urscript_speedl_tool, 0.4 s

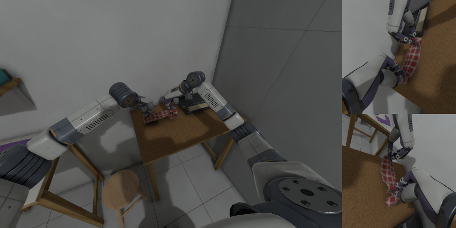R -5 389 535, -7 99 15, -98 -10 19, 0, tips 15 34 124, 21 47 125, 4 48 126, -13 47 122, -28 49 109. L -129 390 480, -6 99 15, -41 11 -91, 0, tips 17 -40 123, 21 -54 125, 4 -52 124, -12 -49 122, -27 -51 109. Camera 519, 0 63 77, 100 0 0

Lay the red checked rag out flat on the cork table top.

speedl(in_tool([0.138, -0.096, 0.111, 0.19, 0.24, 0.01]), a=5) # right
rq_move(255) # right
set_thumb([0.000, 0.000, 0.000]) # right
set_index([0.000, 0.000, 0.000]) # right
set_middle([0.000, 0.000, 0.000]) # right
set_ring([0.000, 0.000, 0.000]) # right
set_little([0.000, 0.000, 0.000]) # right
speedl(in_tool([0.123, 0.115, 0.111, -0.20, 0.21, -0.01]), a=5) # left
rq_move(255) # left
set_thumb([0.000, 0.000, 0.000]) # left
set_index([0.000, 0.000, 0.000]) # left
set_middle([0.000, 0.000, 0.000]) # left
set_ring([0.000, 0.000, 0.000]) # left
set_little([0.000, 0.000, 0.000]) # left
